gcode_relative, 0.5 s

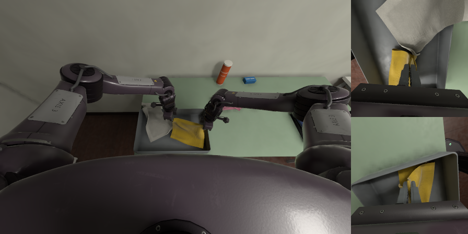R 421 -191 139, -4 2 -100, -98 20 5, 5. L 469 27 169, -6 -8 -100, 98 -20 -4, 3. Base. Head 0 62. Camera 122 -1 852, 47 0 -89, 0 -100 0

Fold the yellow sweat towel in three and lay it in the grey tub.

T1 G91 G1 X24.8 Y-5.3 Z-22.1 A-0.2 B1.4 C-0.1 S0.8
T2 G91 G1 X24.8 Y-5.3 Z-22.8 A1.0 B1.2 C0.1 S0.0
